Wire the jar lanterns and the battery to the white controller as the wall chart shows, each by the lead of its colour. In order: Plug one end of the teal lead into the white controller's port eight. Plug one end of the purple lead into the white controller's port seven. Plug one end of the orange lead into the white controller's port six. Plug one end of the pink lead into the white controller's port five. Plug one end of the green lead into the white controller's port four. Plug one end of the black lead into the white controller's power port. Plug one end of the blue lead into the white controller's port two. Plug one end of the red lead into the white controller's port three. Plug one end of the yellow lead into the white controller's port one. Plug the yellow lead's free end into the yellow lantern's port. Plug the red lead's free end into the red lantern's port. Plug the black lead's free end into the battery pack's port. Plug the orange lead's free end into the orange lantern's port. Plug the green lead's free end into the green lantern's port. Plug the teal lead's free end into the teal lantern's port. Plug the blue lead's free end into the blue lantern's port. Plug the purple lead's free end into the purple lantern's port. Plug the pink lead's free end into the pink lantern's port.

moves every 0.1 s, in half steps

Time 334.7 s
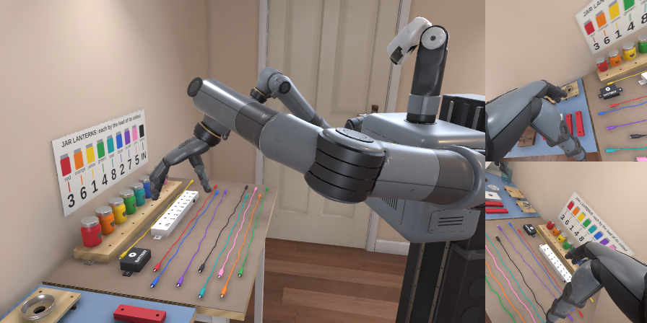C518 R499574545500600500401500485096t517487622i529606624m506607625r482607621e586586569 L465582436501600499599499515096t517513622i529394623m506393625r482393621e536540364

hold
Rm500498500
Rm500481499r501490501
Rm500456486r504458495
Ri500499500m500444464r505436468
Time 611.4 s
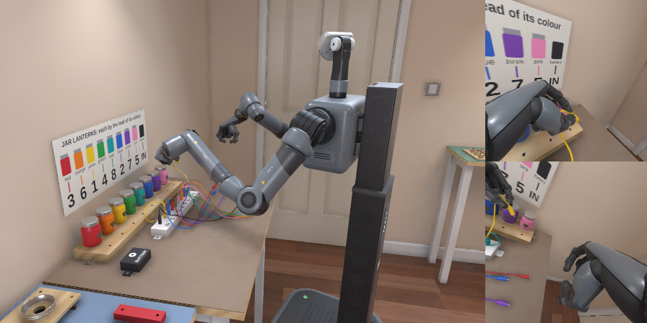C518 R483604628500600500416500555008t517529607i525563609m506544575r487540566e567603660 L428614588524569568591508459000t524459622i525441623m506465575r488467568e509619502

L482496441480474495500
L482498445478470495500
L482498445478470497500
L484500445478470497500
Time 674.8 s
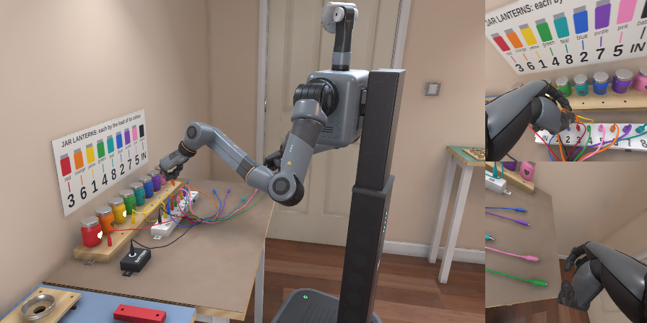C518 R534641620500600500427500568008t517530608i525564609m506544575r487541566e628596653 L435616540499594533596492525000t525456621i525438623m506465575r488467568e533601484

L440504427478468497500
R500500500 L442506427478470497500
L442508427478470497500
L440512427476468497500
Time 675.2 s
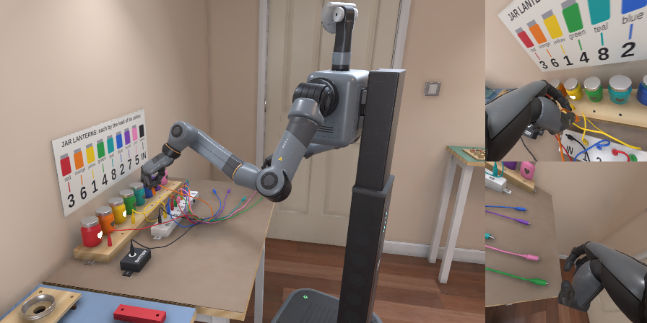C518 R534641620500600500427500568008t517530608i525564609m506544575r487541566e628596653 L422618523496599517588495548000t525456621i525438623m506465575r488467568e523598486

L441516429476468497500
L443520431478470499500
L446524436480472499500
L455524447484480500500
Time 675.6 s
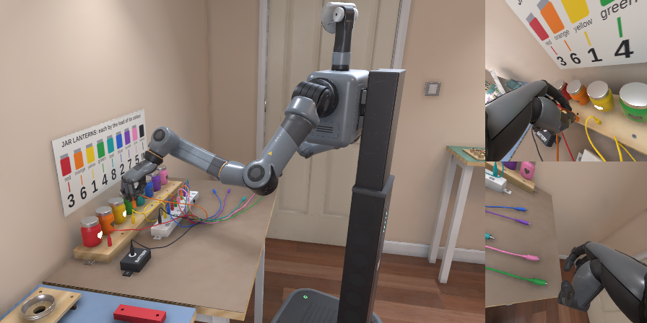C518 R534641620500600500427500568008t517529608i525564609m506544575r487541566e628596653 L410622508497600500575502566000t525456621i525438623m506465575r488467568e514594489

L464526456490486499500
L469536461494492499500
L473540466
L483538477
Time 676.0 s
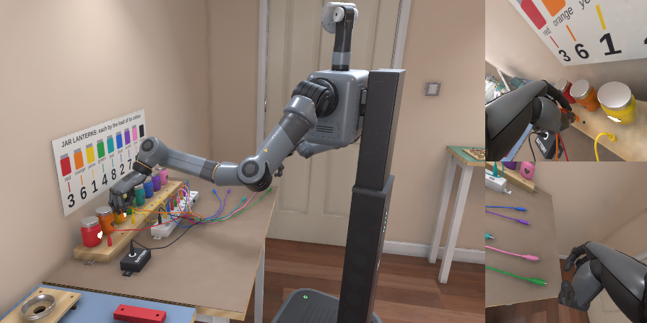C518 R534641620500600500427500568008t517529608i525564609m506544575r487541566e628596653 L405629501498600497572504569000t525456621i525438623m506465575r488467568e509591491

L492530489
L498518498
L500508500
hold
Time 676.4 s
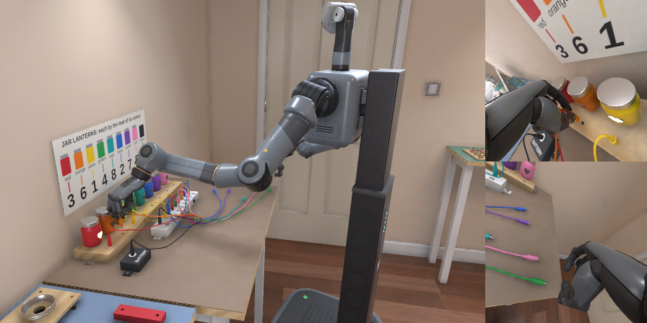C518 R534641620500600500427500568008t517530608i525564609m506544575r487541566e628596653 L403633499497600496572505569000t525456621i525438623m506465575r488467568e509592491

hold
hold
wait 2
L503506505497500506500
L507512509492500511500e513506492
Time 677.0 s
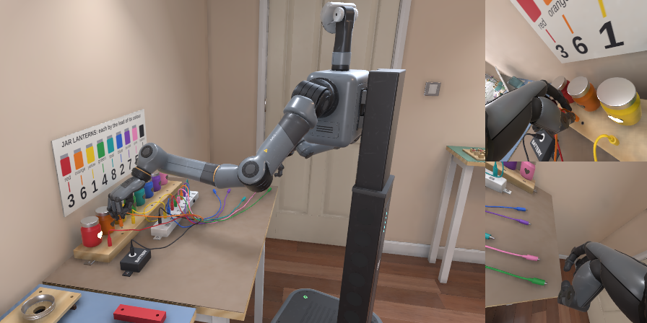C518 R534641620500600500427500568008t517530608i525564609m506544575r487541566e628596653 L403634499496600496572506569000t525456621i525438623m506465575r488467568e510592491

L507516509492500511500
L503514505495500509500
L500512500
L499510496
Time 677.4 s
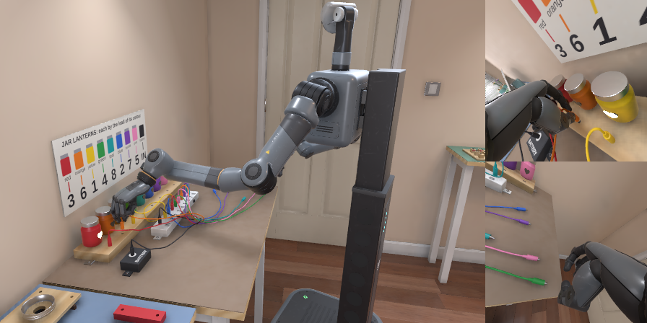C518 R534641620500600500427500568008t517530608i525564609m506544575r487541566e628596653 L404637500489599492571514569000t525456621i525438623m506465575r488467568e512593490

L499510494
L499508496
L501506496
L500506498498500500500
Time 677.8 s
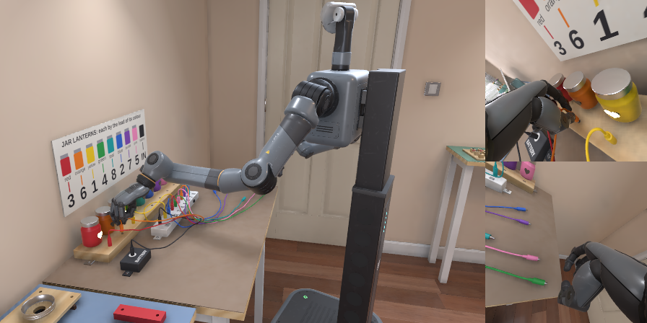C518 R534641620500600500427500568008t517530608i525564609m506544575r487541566e628596653 L404639499489599492571514569000t525456621i525438623m506465575r488467568e513593490

L502510498t500492497
L502514498t500493498
L502516498t499494499
L502518498
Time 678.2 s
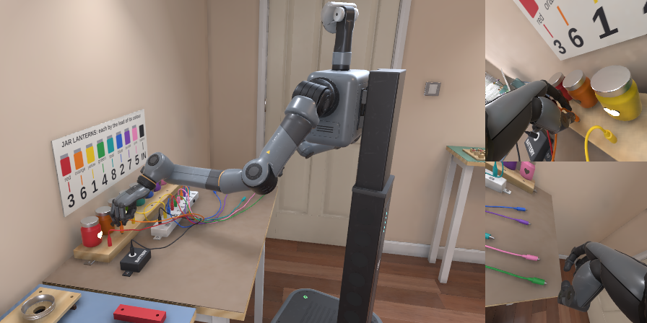C518 R534641620500600500427500568008t517529608i525564609m506544575r487541566e628596653 L404640499489599491571515568000t525456621i525438623m506465575r488467568e513594491

hold
Lt500492497
hold
hold
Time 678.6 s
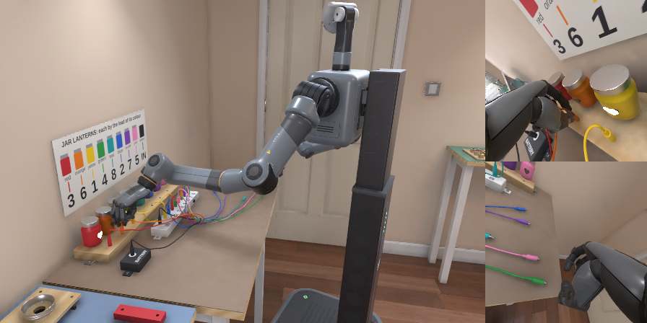C518 R535641620500600500427500568008t517530608i525564609m506544575r487541566e628596653 L404640499488599491571515568000t524455622i525437623m506465575r488467568e513594491

L501516496
L501518496
L501522496
L501526496
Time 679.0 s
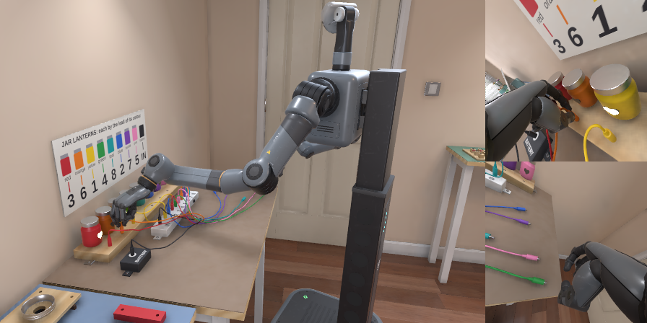C518 R535641620500600500427500568008t517530608i525564609m506544575r487541566e628596653 L404640499488599491571515568000t524455621i525437623m506465575r488467568e513594491

L501528496
L501526496
L501524496
L501522496t502493497
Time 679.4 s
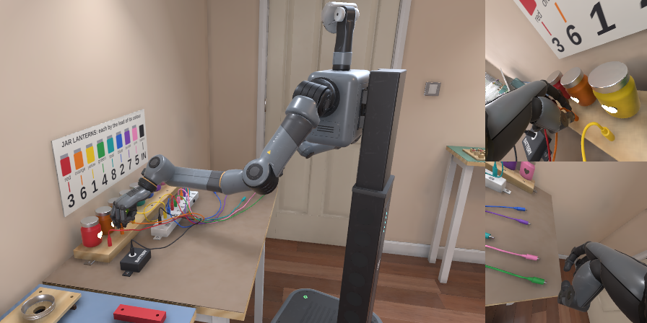C518 R535641621500600500427500568008t517530608i525564609m506544575r487541566e628596653 L404641500488599491571515568000t524454621i525436623m506465575r488467568e513594491

L501512494
L499504494t502494498
L499504496
L501504496
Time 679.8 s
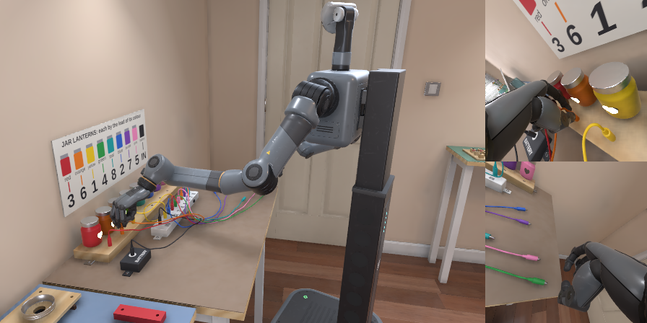C518 R534641620500600500427500568008t517529608i525564609m506544575r487541566e628596653 L404641499489599491572514568000t525456622i525437623m506465575r488467568e513594491

Lt500492497
hold
Lt498510503i500497500
Lt501507501
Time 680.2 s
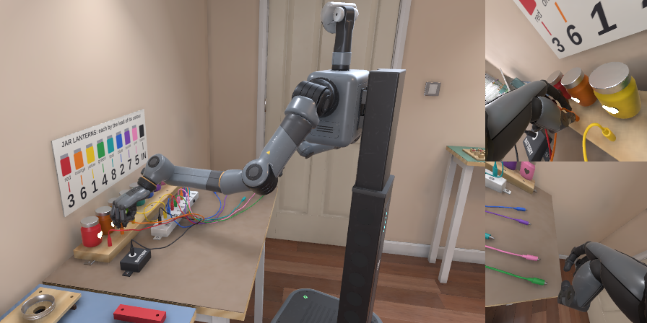C518 R534641620500600500427500568008t517529608i525564609m506544575r487541566e628596653 L404641499489599491572514568000t525458623i525436623m506465575r488467568e513594491

Lt502507501
Lt503506500i500497500
Lt500507501i500497501
Lt498507501i500499501
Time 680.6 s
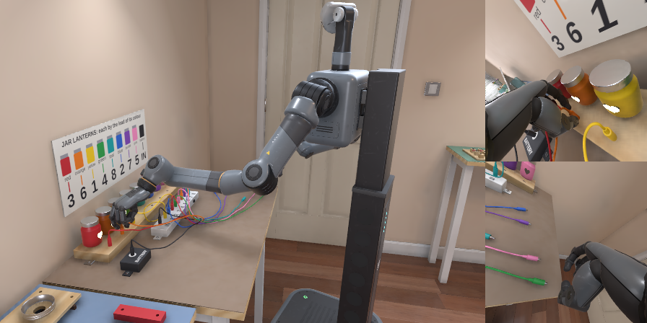C518 R534641620500600500427500568008t517529608i525564609m506544575r487541566e628596653 L404642499489599491571514569001t527466624i525432623m506465575r488467568e513594491

Lt497508501i500502501
Lt498507500i500502500
Li500501501
hold
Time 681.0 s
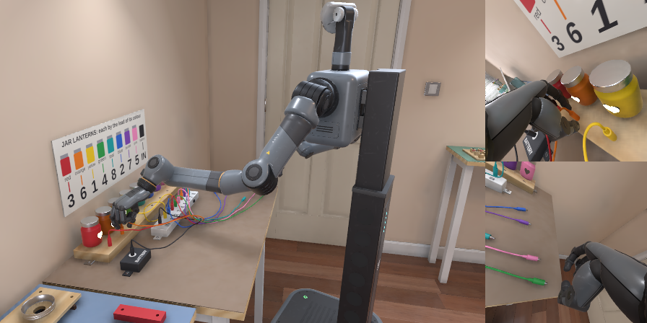C518 R534641620500600500427500568008t517529608i525564609m506544575r487541566e628596653 L404642499489599491571514569008t524474624i525434624m506465575r488467568e513594491

hold
R495520489 L500484500
R489538478500502500500 L500464500
R488544474500504500500 L500446500
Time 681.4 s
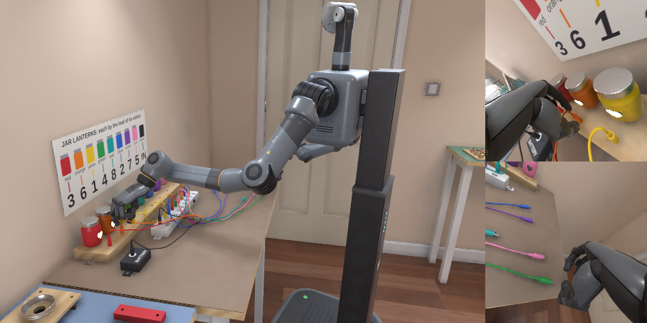C518 R533646617500600500428500569008t517530608i525564609m506544575r487541566e627598651 L404637499489599491571514569008t524474624i525434625m506465575r488467568e513594490

R489544476500506500500 L502436500
R492538483 L502438500
R497530492500502502500e493506495 L500450500e492488489
R500522498 L500470500
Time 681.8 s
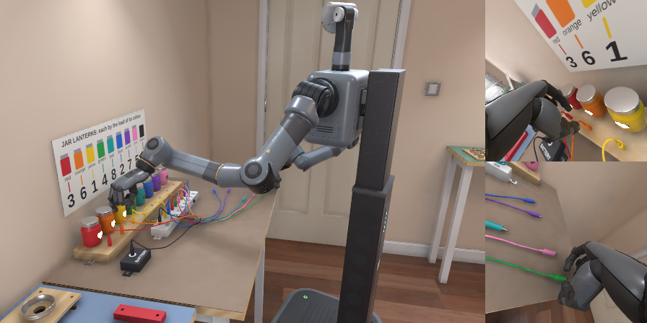C518 R531654614500600500430500571008t517530608i525564609m506544575r487541566e624601647 L404625499489599491571514568008t524474624i525434625m506465575r488467568e512592488

R500516500
R500514500
R500512500
R500508500
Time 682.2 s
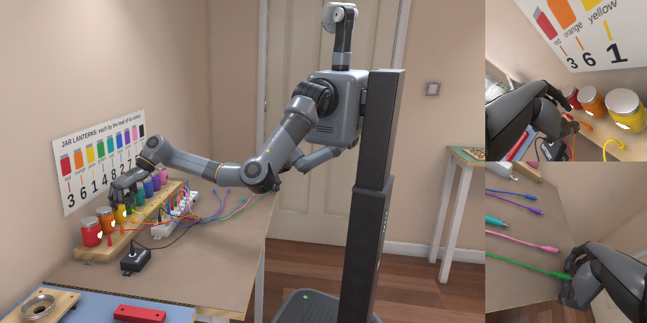C518 R531656614500600500430500571008t517530607i525564609m506544575r487541566e624601647 L404624499489599491571514569008t524474624i525434625m506465575r488467568e511591488

R500506500
hold
hold
Rt500503500i499496500 L498500500
R500502500
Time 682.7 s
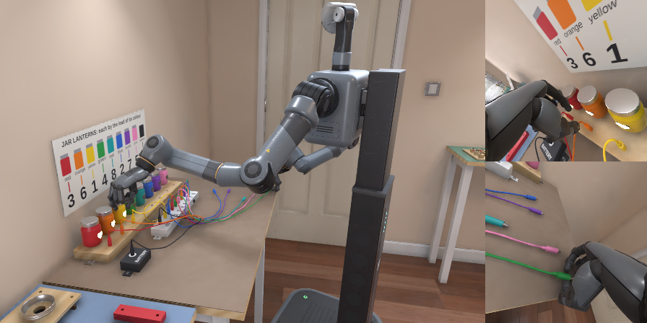C518 R531656614499600500430500571006t517531607i525562608m506544575r487541566e624601647 L404624499489599491571514569008t524474624i525434625m506465575r488467568e511591488

Ri499496501
Rt500502501i499496501
Rt500502501i499496501
Rt500503500i499495500
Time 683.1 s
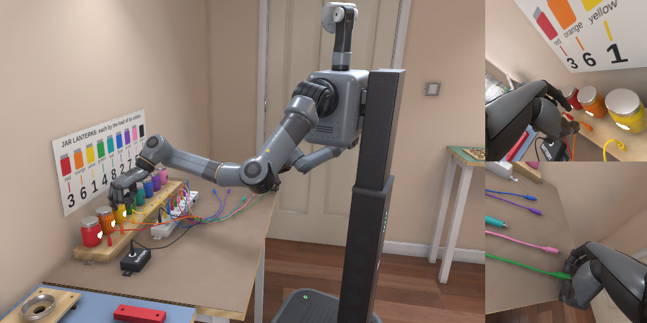C518 R531656614499600500430500571001t517533608i525557609m506544575r487541566e624601647 L404624499489599491571514569008t524474624i525434625m506465575r488467568e511591488

Rt500499499i500499499
Rt501502499i500498498m500500498r500500499
Rt501503498i500497497m500500497r500500497
R502502500
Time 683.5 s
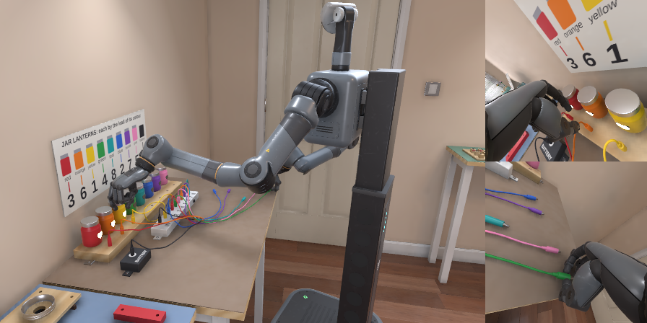C518 R531656614500600500430500571001t517533607i525557608m506544573r487541565e624601647 L404624499489599491571514569008t524474624i525434625m506465575r488467568e511591488

Rt501504499i500496499m500500497r500500497
Rm500500497r500500497
R500498502t501505499i500496499m500500497 L504498503502500500500
R500486500t501507498i500494497m500500497r500500497 L516494518506508501500
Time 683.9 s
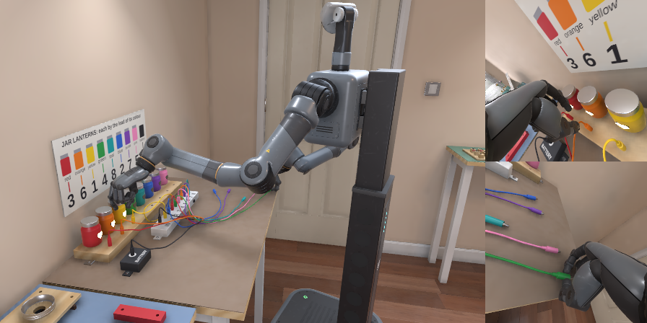C518 R531656614500600500430500571000t517534607i525556609m506544569r487541561e624601647 L405624499489599492572513568008t524474624i525434625m506465575r488467568e512591488

R496468499m500500497r500500497 L529492536510516501500
R484446496t501508497i499493496m500500497 L543488551514524500500
R473434492m500500497r500501498e466508497 L552486562518528501500
R453432487498502502500m500500497r500501498e449514493 L553486566520530501500
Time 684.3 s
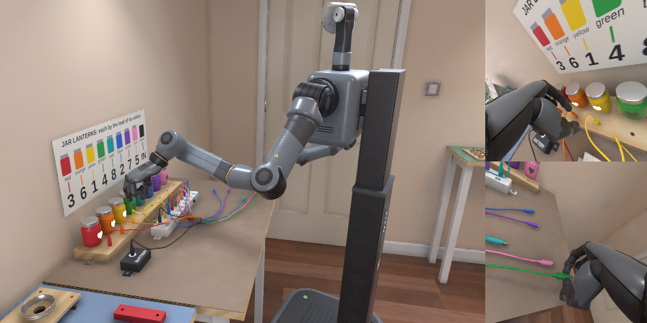C518 R527644613500600500430500571000t516535607i525556608m506544566r487541558e621602647 L414621512488599505583507555008t524474624i525434625m506465575r488467568e519595485

R437436485492502503500e439516485 L555486568520532501500i500499500
R434448485483504508500 L555486568520532501500
R435460485474506514500m500501499r500501499 L555488568520532499500e538508485
R437472485469508518500 L557488571520532499500e534506487
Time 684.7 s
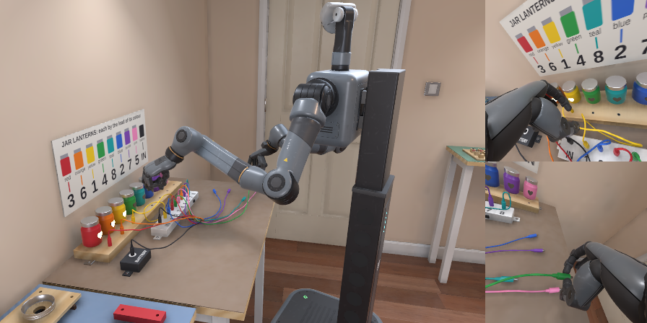C518 R513634609492599485432506573000t516535607i525556608m506545564r487542557e611605643 L426618527491597523594501535009t524474624i525433625m506465575r488467568e528598481

R435476487469508518500 L557488571520532501500e534508491
R433482486469508518500 L555490570520532501500e533508495
R432486484469508518500 L553492570522532499500e531506494
R430490484469508518500 L555494570522532499500
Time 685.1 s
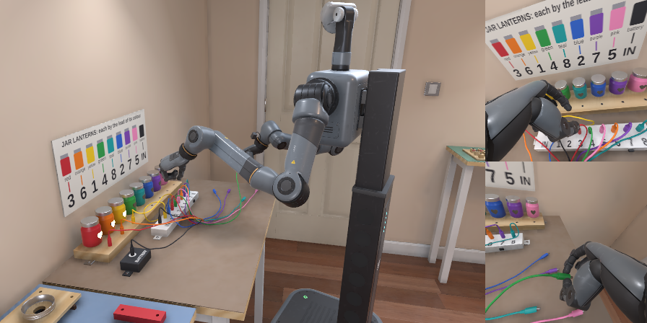C518 R498630605479591464435515575000t516535607i525556608m506545563r486543556e606607639 L438616543497592539599498512009t524474624i525433625m506465575r488467568e536599480

R432492484471508518500 L555494568520530501500
R434496485471508518500 L555494570520530501500
R435498485471506516500 L555494570520532499500
R445500488476506515500 L555496570520532499500
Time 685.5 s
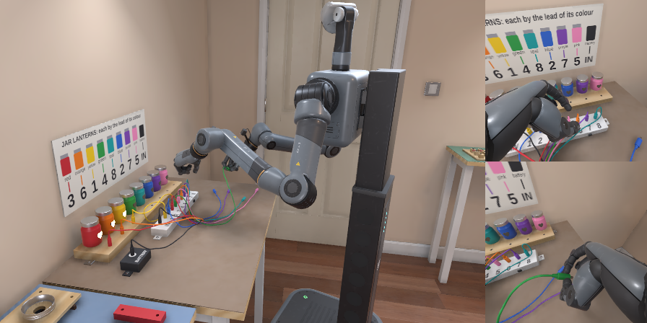C518 R484629601468579448437522574000t516535607i525556608m506545563r486543556e600608634 L449614557505586550600498492009t524474624i525433625m506465575r488467568e541600480

R455502490480506511500 L553498570522532501500
R471502492487504508500 L553500570522532501500
R484500496493502505500 L555500570520532501500
R494502499 L553502568520530501500
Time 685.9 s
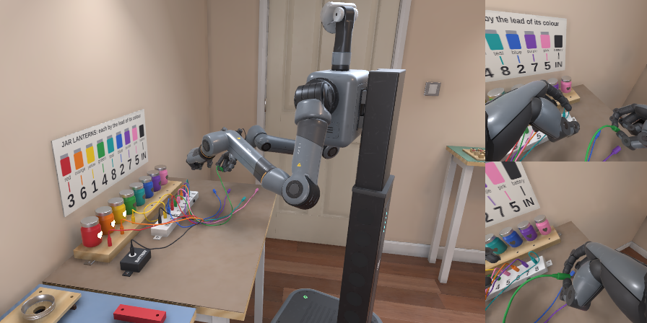C518 R477629599462571441437527573000t516535607i525556608m506545563r486543556e597608631 L462614574519577561594503466009t524474624i525433625m506465575r488467568e543601480

R498500500498500502500 L549506566520528501500
L542510557516524500500
L536512547510518499500
L532520543506508499500
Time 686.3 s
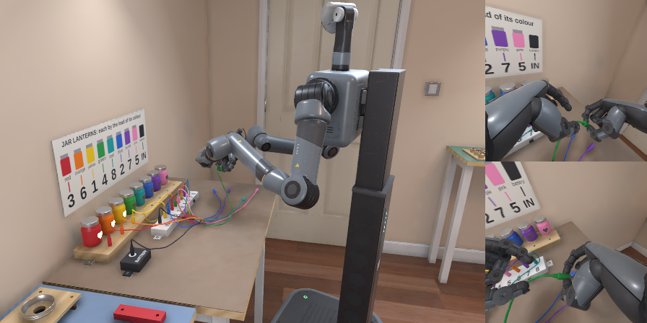C518 R477629599462571441437527573000t516535607i525556608m506545563r486543556e597609631 L471616586529571564588508452009t524474624i525433625m506465575r488467568e543602482

L530528543
L520530527
L508528511
L502522500
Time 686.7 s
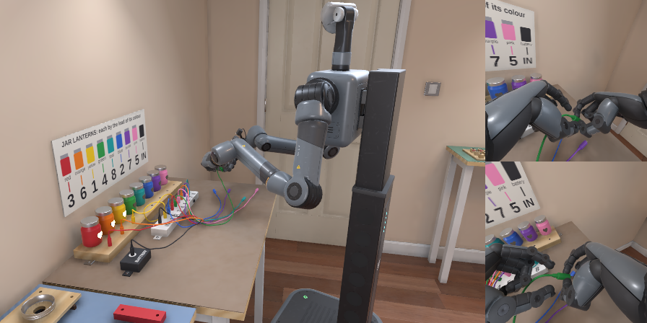C518 R477629599462571441437527573000t516535607i525556608m506545563r486543556e597609631 L475622591529570565588508452009t524474624i525433625m506465575r488467568e546604485

L498510498
hold
hold
L500500500
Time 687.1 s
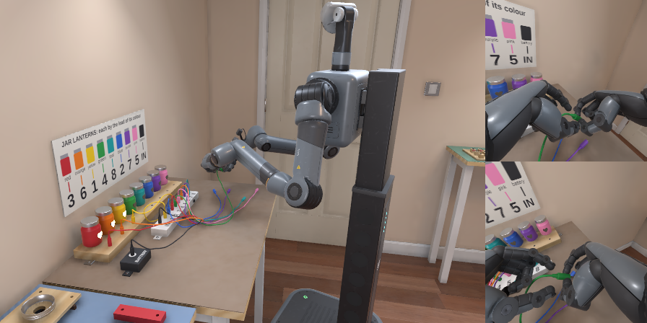C518 R477629599462571441437527573000t516535607i525556608m506545563r486543556e597609631 L475623591529570565588508452009t524474624i525433625m506465575r488467568e546604485

hold
R500500500
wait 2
L503504505504498503500
L507508509506496503500
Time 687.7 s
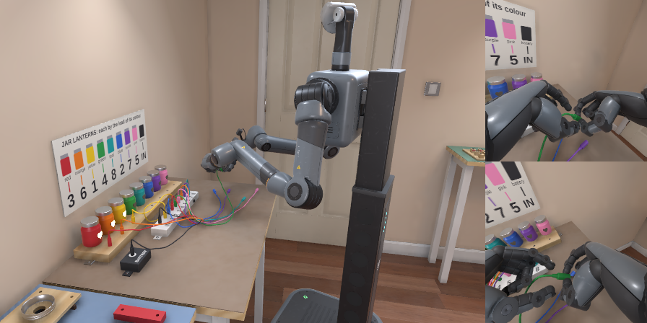C518 R477629599462571441437527573000t516535607i525556608m506545563r486543556e597609631 L475623591529570565588508453009t524474624i525433625m506465575r488467568e547604486

L509508509506494503500
L507504509506494503500
hold
Rt504507497
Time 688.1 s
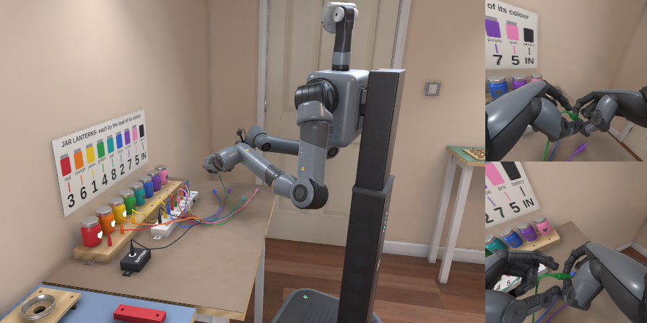C518 R477629599462571441437527573000t516535607i525556608m506545563r486543556e598608631 L476624593525568569589512457009t524474624i525433625m506465575r488467568e550605487

L502502502
hold
Lt501499500i500503500
Lt499494500i499506498
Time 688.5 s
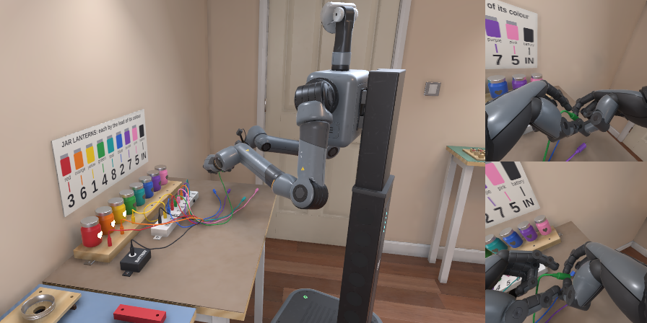C518 R477629599462571441437527573000t516535607i525556608m506545563r486543556e598608632 L476624593525568569589512456008t524474624i525433625m506465575r488467568e550605487

Lt500491499
Lt500491499i499506498
Lt501491498i499506498
Lt501491498
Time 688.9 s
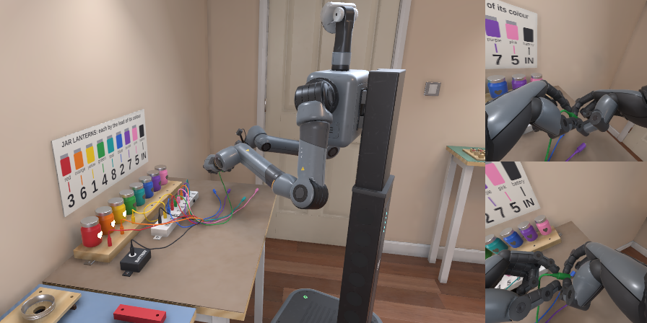C518 R477629599462571440437527573000t517535607i525556608m506545563r486543556e598609631 L476624593525568569589512456000t523464623i525440623m506465575r488467568e551605487

Lt501491498i499506498
Lt501492499
Lt501492498
Lt502491497
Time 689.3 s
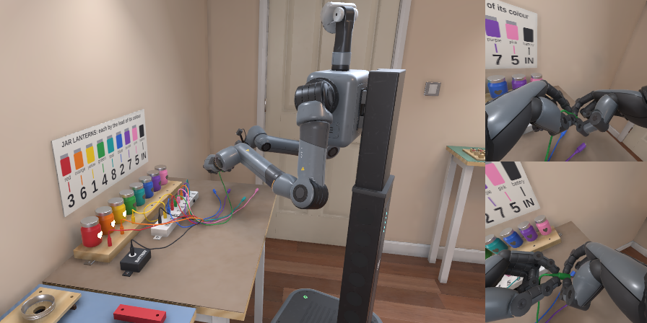C518 R477629599462571441437527573000t517535607i525556608m506545563r486543556e598609631 L476624593525568569589512457000t524459622i525440623m506465575r488467568e551605487

Lt502488495
Lt502487495
Lt502487494
hold
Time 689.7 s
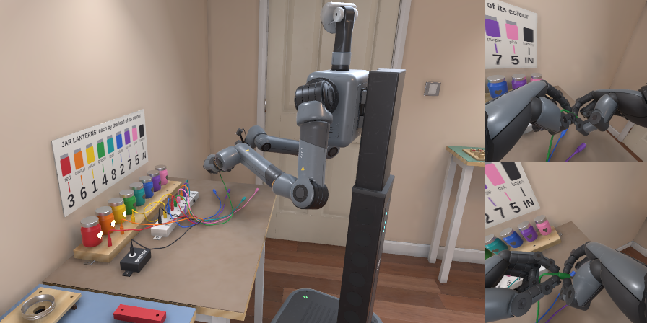C518 R477629599462571441437527573000t517535607i525556609m506545563r486543556e597609631 L476624593525568569589512456000t525457622i525438623m506465575r488467568e551605487

hold
Rt502504498i500495498
Rt500501500i500499500
Rt500499500i500501500
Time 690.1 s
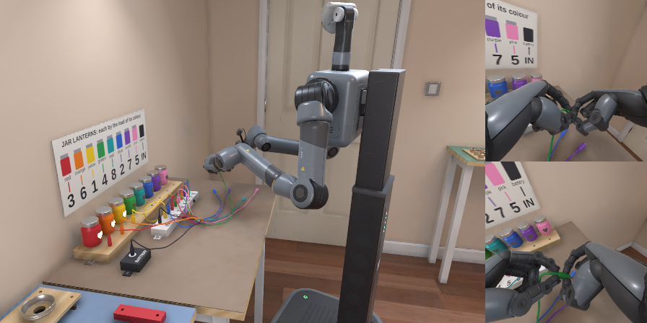C518 R477629599462571441437527573000t517534607i525556609m506545563r486543556e597609631 L476624593525568569589512456000t525456621i525438623m506465575r488467568e551605487

Rt500498500i500501500
Rt500498500i500502499
Rt500497500i500502499
Rt500495500i500504499
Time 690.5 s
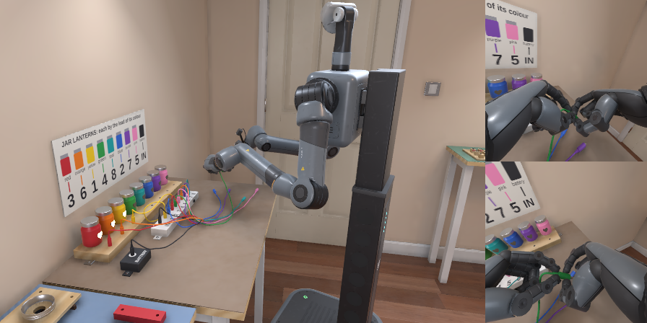C518 R477629599462571441437527573003t517532607i525559609m506545563r486543556e597609631 L476624593525568569589512456000t525456621i525438623m506465575r488467568e551605487

Rt500497500
Rt500499500i500503500m500499504r500499503
Rm500498507r500499505
Rm500498508r500500506
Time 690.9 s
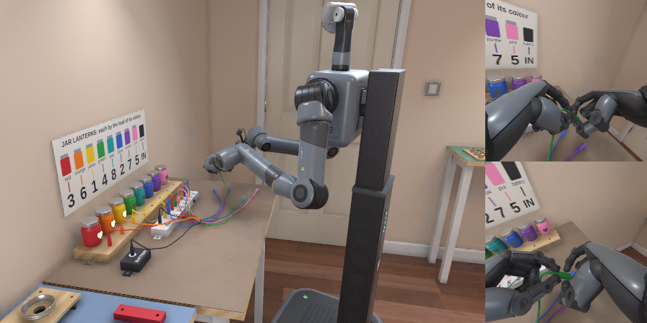C518 R477629599462571441437527573007t517530607i525562608m506544567r487542559e597609631 L476624593525568569589512457000t525456621i525438623m506465575r488467568e551606488

Rm500500506r500499506
Rm500501505r500499505
Rr500499504
R503500505i500501501
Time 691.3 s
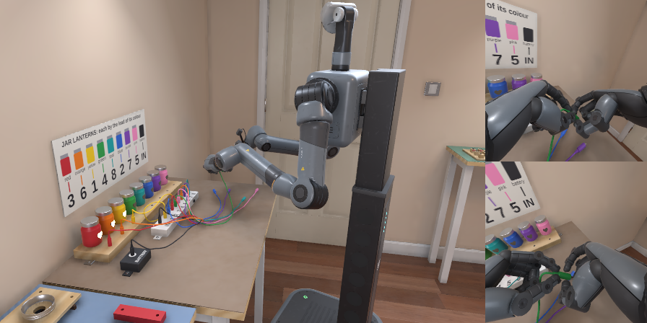C518 R477629599462571441437527573007t517530607i525563608m506544574r487541565e597609631 L476624593525568569589512457000t525456621i525438623m506465575r488467568e551606487

R508496511m500500501e508498513
R517492523
R526490532502500500500
R531488537507498497500 L497496495498498500500
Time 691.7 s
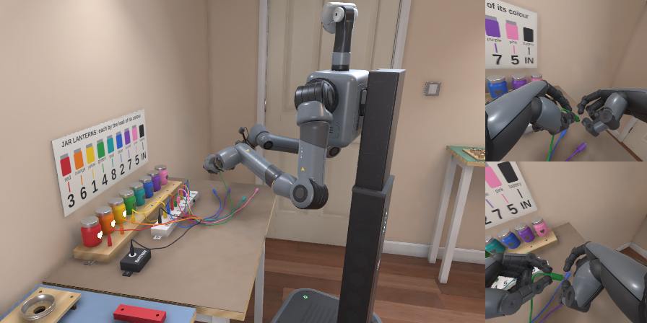C518 R480628604461571441437526573007t517530607i525563609m506544575r487541566e601608634 L476624593525568569589512457000t525456621i525438623m506465575r488467568e551606487

R535488535513496492500 L486486486494490499500
R538490534520494489500 L473478476488482496500
R542494530524494487500 L462476466482476495500
R545496525524492487500e514488530 L455476459480472495500
